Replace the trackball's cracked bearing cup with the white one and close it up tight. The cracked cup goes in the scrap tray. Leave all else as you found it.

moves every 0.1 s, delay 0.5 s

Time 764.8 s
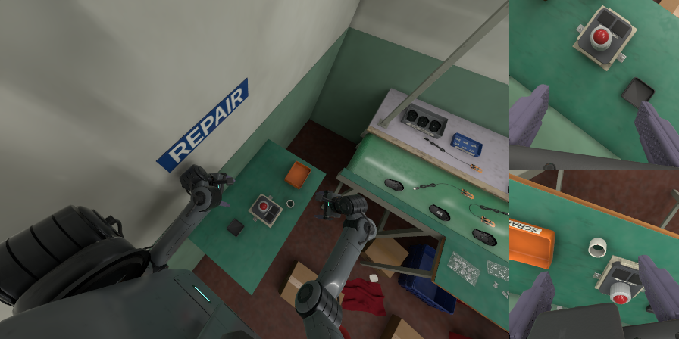C566 R573703292478595520486517403094e540642209 L471678299540592504483512402094e416648229

hold
B500499503
B500496510
B501491519
B502486529
B502482538
B502479547
B503475554
B503472561
B504470567
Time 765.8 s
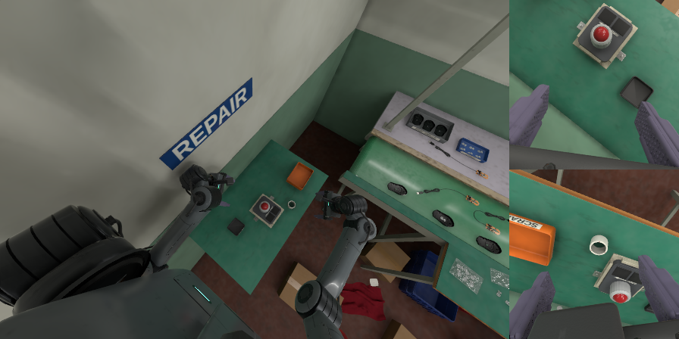C566 R573703292477595520487517402094e540642209 L470678299540592504484512402094e416648229

B505468571
B505466575
B505465577
B505464579
B505464579
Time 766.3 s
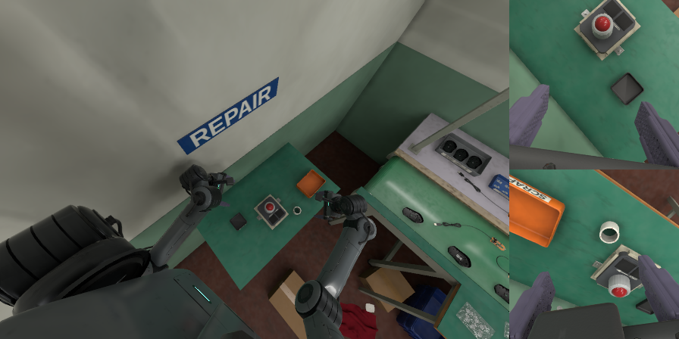C566 R575704297477595520488517402094e543643213 L473678302540591505485512402094e419649233

B505465577
B505467575
B504468572
B504470567
B504472561
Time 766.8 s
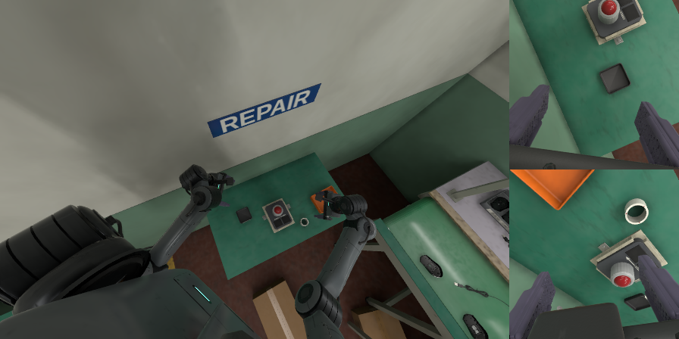C566 R576700292477595520489517402094e544639208 L474675296540591505486512402094e420645227

B503475554
B502479546
B502483538
B501486530
B501490521
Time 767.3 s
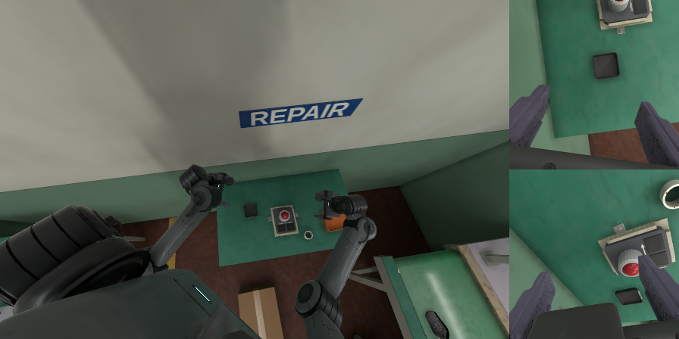C566 R578708297477595519488517402094e547646213 L476682301540591505486512402094e422653232

B501495511
hold
hold
hold
hold
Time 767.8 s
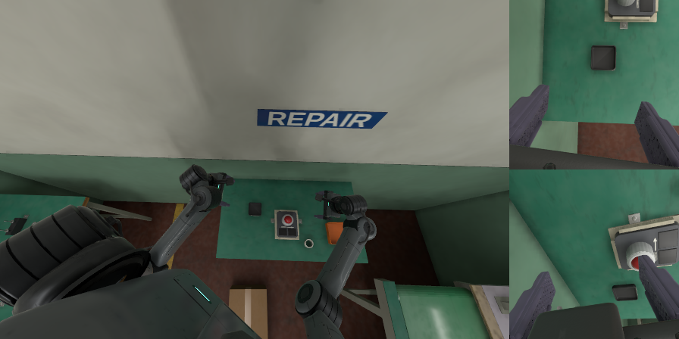C566 R579708296477595520487517402094e547647213 L477682302540591504484512402094e422653232

hold
R501502492501499495466 L504503498503509502480e508500494
R502504482501498489500 L510506497506520504500e515500487
R503508469502495482500 L516510493509532506500e513500492
R503509463504491476500 L521513493511541507500e504501502
R500511461504486475500e534507416 L522514493512544506500e500502508
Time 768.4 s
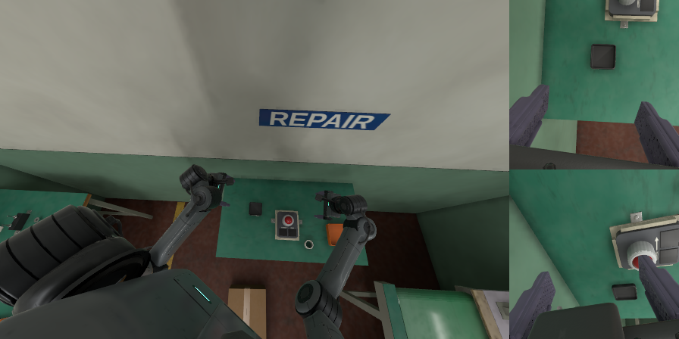C567 R576704291478595520486517403094e544643209 L474679299540592504483512402094e419649229

R499512462504483476500e544493422 L521513493511544505500
R498512463504480477500e554480432 L521512494511544505500
R497513461503478477500e556471446 L522512494511545504500
R498515459503476478500e548468459 L522513494510547503500
R497517458502473480500e538470470 L523513494510548503500
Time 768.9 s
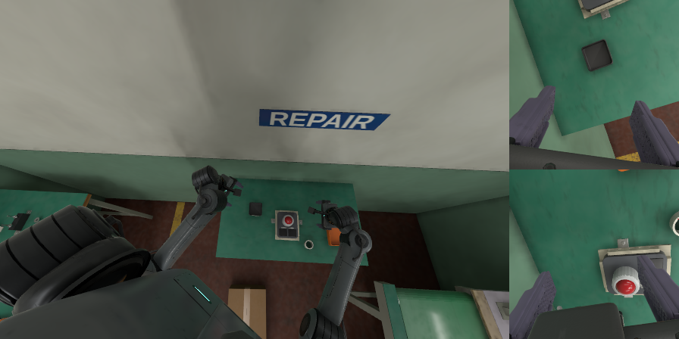C567 R578707279502597523499523403084e548650186 L481683296532595499440520422075e423650227

R498517458501473481500e528474478 L524514493510550503500
R498517460501474483500 L524514494509551503500
R497516467500478487500 L523513494509551502500
R497512477500484491500 L524513494508551501500
R498507487500491495500 L524513495507550502500
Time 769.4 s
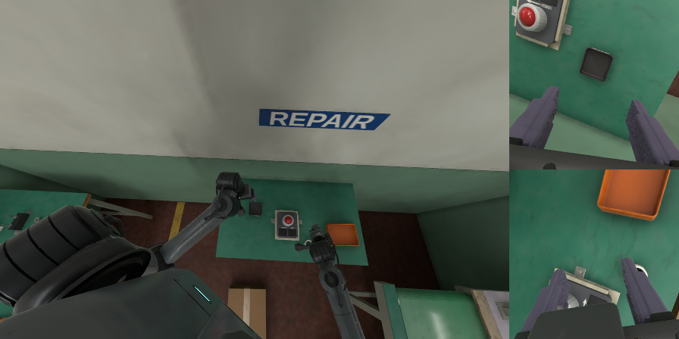C567 R577714258532587536546519413060e574639153 L493690293521598496402521502074e424651233

R500503495 L525513495507551502500
L524513495507551501500
R499501501500500500500 L524513493506551501500
R499501500 L524513494505551501500
L524513494505551501500
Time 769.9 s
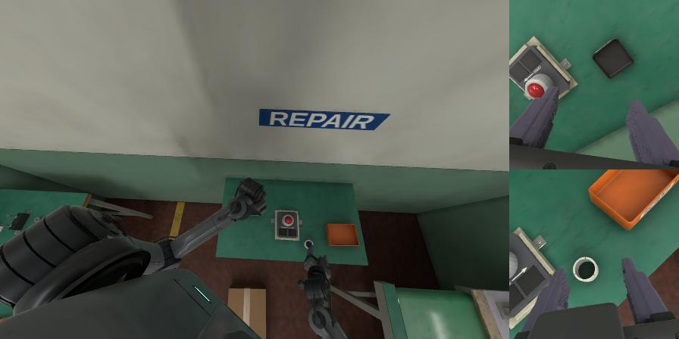C567 R575723238536577553582502443060e584629143 L506698289512599497448508585074e429652237

L525513494505552501500
L525513494504552502500
L525513494503551502500
L525513494503551502500
L524514493502551502500
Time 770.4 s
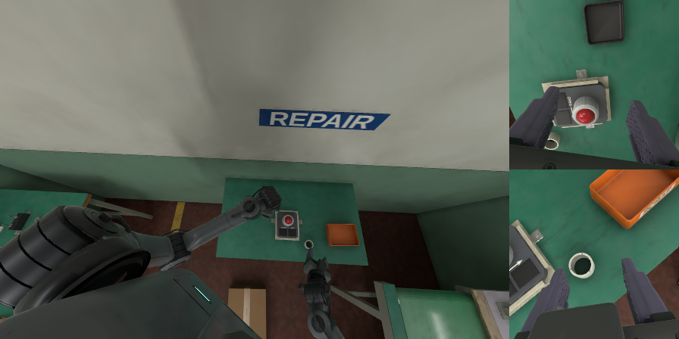C567 R575724237536576554583500445060e584629143 L520706286507600501543496590074e436652243

L524513493501551502500
L525513493500551502500e529490520
L524513494500550503500e532487521
L520511495500543503500
L515507496499531502500
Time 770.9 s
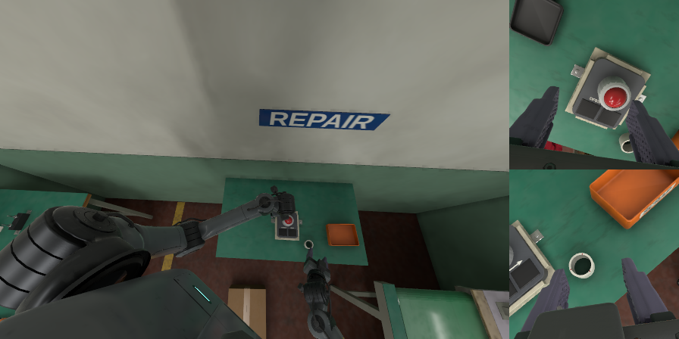C567 R575724237536576554583500445060e584629143 L534713283505600503599495512074e447651253

L508505498499518501500
L503502499499507500500
hold
hold
hold
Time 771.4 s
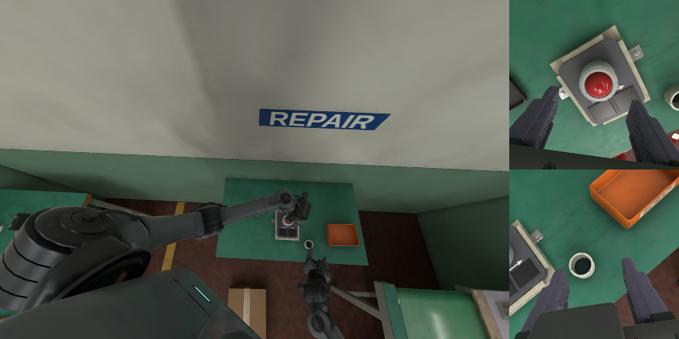C567 R575723237536576554583500445060e584629143 L547720279501600501568500427074e464644265

L499506499
L498515499
L496525498
L495531498
L496532498
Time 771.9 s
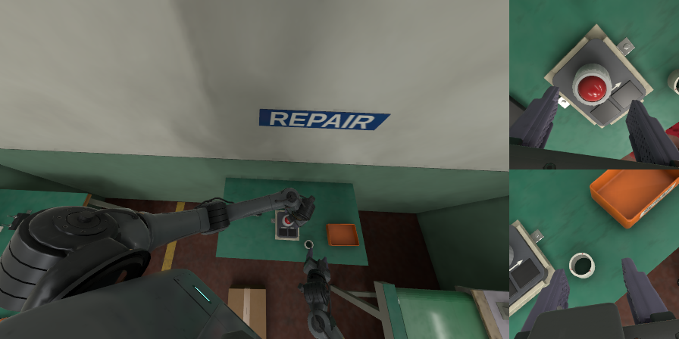C567 R575724237535576554583500445060e584629143 L549722279500600500555500416074e467642268

L499528499500501499500
L500522500
L500516501
L500508500
hold
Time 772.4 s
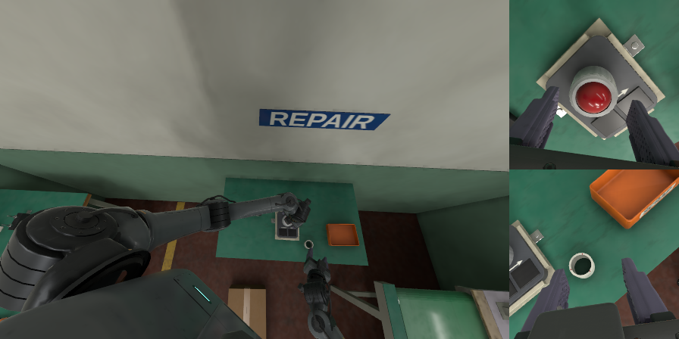C567 R575724237536576554583500445060e584629143 L547734278499600500555500417074e469641269

hold
L499500500
hold
L499500500500500500460
L500500500500500500460
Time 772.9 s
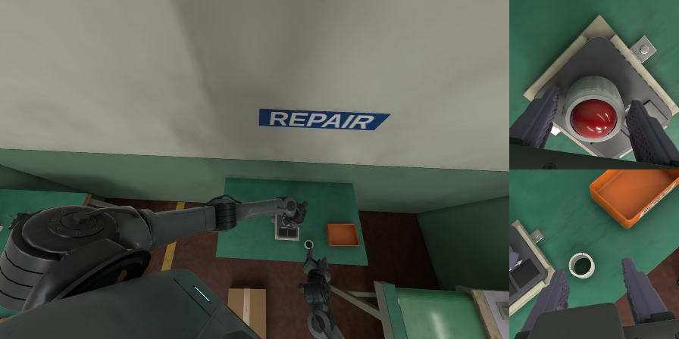C567 R575724237536576554583500445060e584629143 L547743278500600500554500416074e474638269

L500500500500500500460
hold
hold
L500500500500500500460
L500500500500500500490
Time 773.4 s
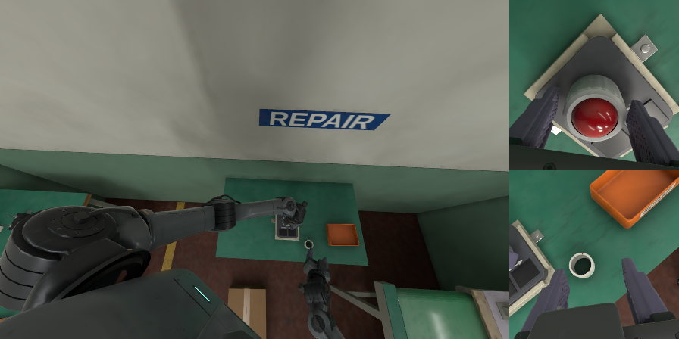C567 R575724237535576554583500445060e584629143 L546743278500600500554500416074e474638269

L500500500500500500490
L500500500500493500490
L500500500500483500500
L500500500500469500500e492508488
L500500500500455500500
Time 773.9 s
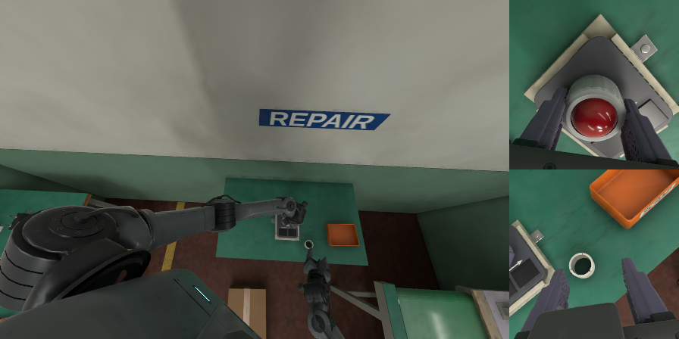C567 R575724237535576554583500445060e584629143 L547743278500600500554500416058e474638269

L500500500500448500500
L500500500500446500500e496505488
L500500500500446500500e499502495
L499500500500447500500e500500499
L499500500500447500500e500500500
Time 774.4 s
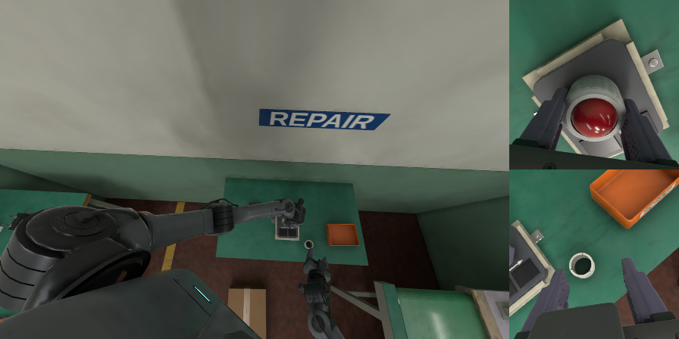C567 R575724237535576554583500445060e584629143 L547742278500600500579500439058e472640267

L499500500500447500500e500500501
L499500500500447500500e500500501
L499500500500446500500e500500500
L499500500500446500500e500500500
L499500500500447500500e500500501
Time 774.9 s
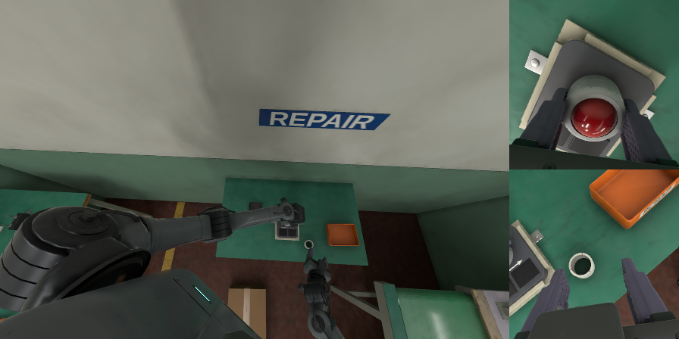C567 R575723237536576554583500445060e584629143 L547742278500600500593500537058e470642261

L499500500500447500500e500500501
L499500500500446500500e500501500
L499500500500446500500e500501500
L499500500500447500500e500500501
L499500500500447500500e500500500
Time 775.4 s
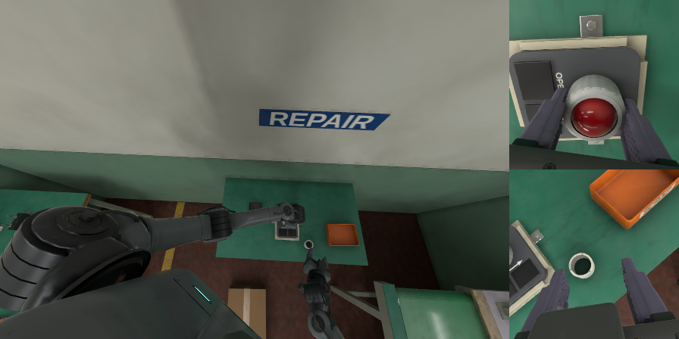C567 R575724237536576554583500445060e584629143 L547742277500600500517500599058e470642262

L500500500500446500500e499501498
L500500500500446500500e499501498
L500500500500447500500e499500499
L500500500500447500500e499500500
L500500500500446500500e499500501
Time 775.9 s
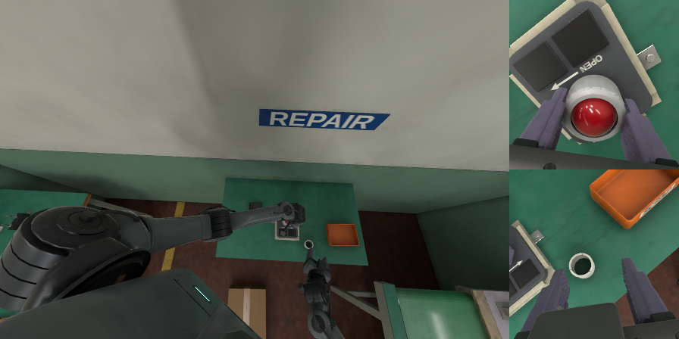C567 R575723237536576554583500445060e584629143 L546742278500600500425500566058e470642262

L500500500500452500500e499500501
L500500500500464500500e499499500
L500500500500477500516
L500500500500490500500
hold
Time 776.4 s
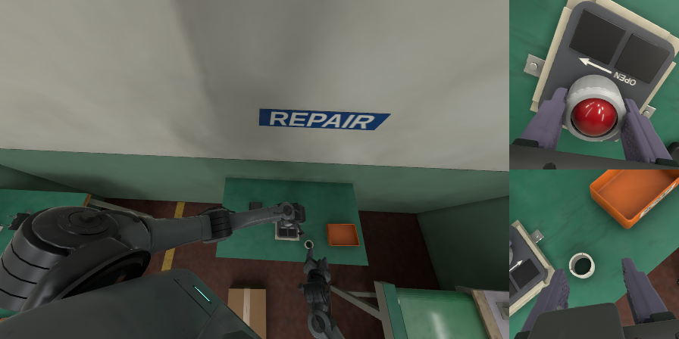C567 R575723237535576554583500445060e584629143 L546742278500600500405500470058e470642261

hold
hold
hold
L500500500500512500500e501498507
L500500500500534500500
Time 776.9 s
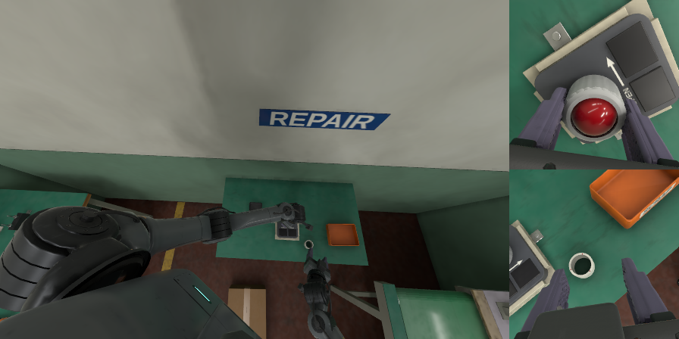C567 R575723237535576554583500445060e584629143 L546742278500600500429500429067e470643261

L500500501500548500500
L500500500500553500500e509489518
L500500500500554500500
L500500501500553500500
L500500500500552500500
L500500500500553501500
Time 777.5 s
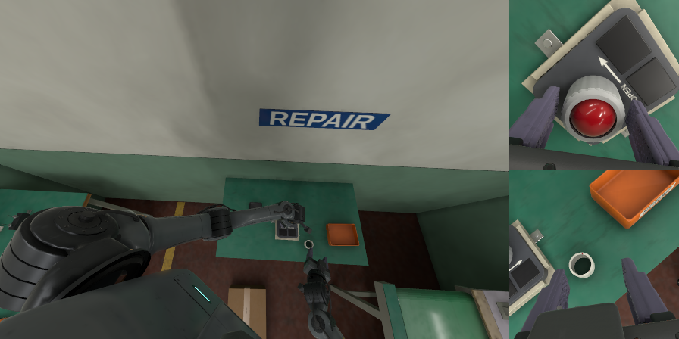C567 R575723237535576554583500445060e584629143 L546742277500600500414500448074e470642264

L500499500500553501500
L501499500499552500500
L499500500499553500500e517486506
L500500500500553500500
L501499500500552501500
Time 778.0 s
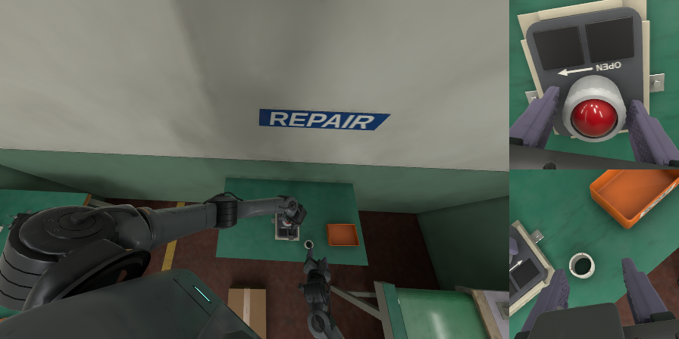C567 R575724237536576554583500445060e584629143 L546742277500600501411500546074e476636272

L500500500500553501500
L500499500500553500500
L499500500500553500500
L500500500500553500500
L501500499500553500500
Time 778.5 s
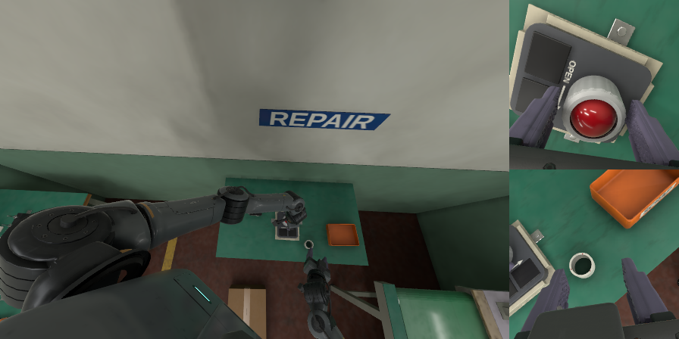C567 R575723237536576554583500445060e584629143 L547742278501600500494500600074e484629275

L500500500500553500500
L499500500500553500500
L500499500500553500500
L501500500500553500500
L501500500500553500500
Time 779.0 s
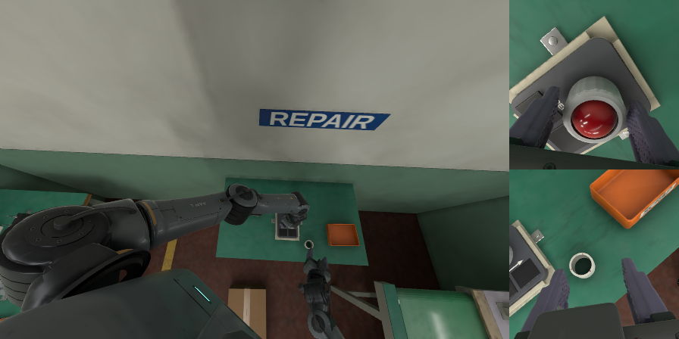C567 R575724237535576554583500445060e584629143 L546742277500600500582500557074e489625275

L500500500500553500500e502497502
L500500500500541500500
L499500500500519500500
hold
hold
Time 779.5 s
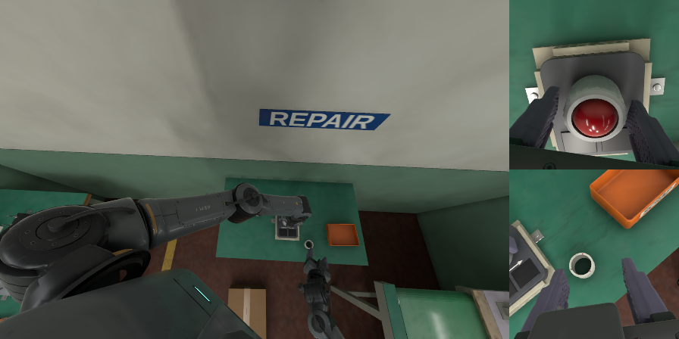C567 R575723237536576554583500445060e584629143 L547742278500600500591500459074e492622274

hold
L500500500500499500460
L500500500500500500460
L500500500500500500460
hold
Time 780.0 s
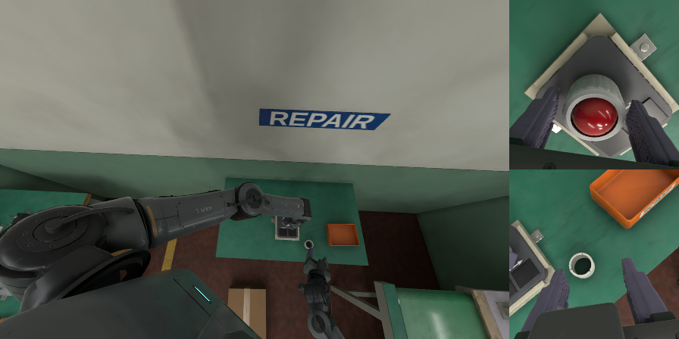C567 R575723237535576554583500445060e584629143 L546742277500600500554500416074e493620275

L500500500500500500460
L500500500500500500490
L500500500500488500490
L500500500500466500490
L500500500500451500500
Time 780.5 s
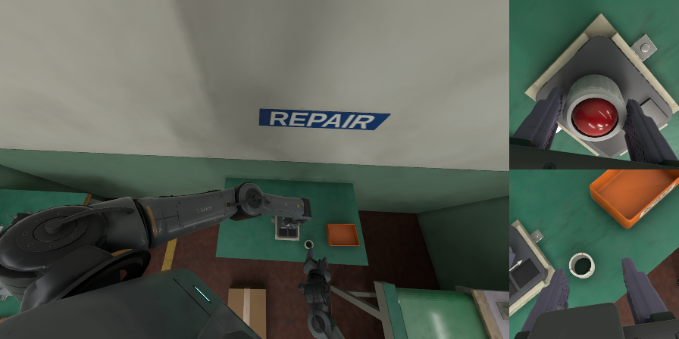C567 R575723237535576554583500445060e584629143 L546742277500600500555500416059e493620275

L500500500500447500500
L500500500500447500500
L500500500500447500500
L500500500500447500500
L500500500500447500500
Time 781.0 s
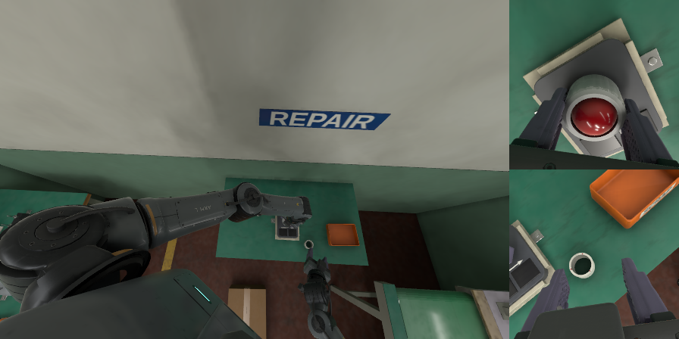C567 R575723237535576554583500445060e584629143 L546742277500600500580500440058e492621275

L500500500500447500500
L499500500500447500500
L499500500500447500500
L499500500500447500500
L499500500500446500500
